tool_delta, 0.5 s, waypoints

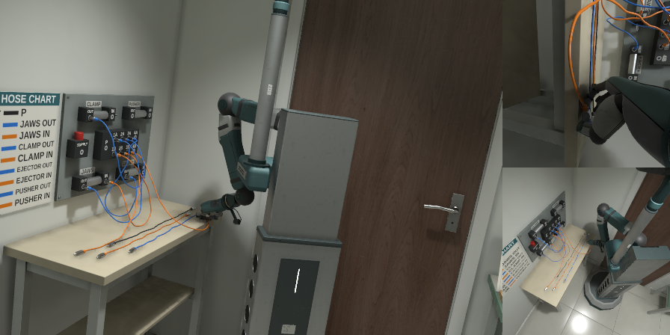R -94 599 2024, -12 70 71, -99 -7 -9, 0, tips 16 35 105, 23 57 107, 6 43 70. Base. Camera 602, 3 18 98, 99 -15 0

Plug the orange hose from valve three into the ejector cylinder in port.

R503499503500500499499t503513495i499489494m500497499 B500500500
